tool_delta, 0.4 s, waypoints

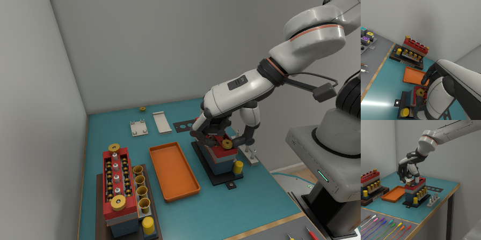R 105 349 365, 0 100 -1, -100 0 4, 24, tips 20 33 156, 24 95 157, 9 62 105, -14 57 94, -30 55 85. Base. Camera 462, 1 59 81, 100 -1 0

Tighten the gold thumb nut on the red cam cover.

R508473499500500500492t506508498i500500500m500500499r500500500l500500500 B500500500
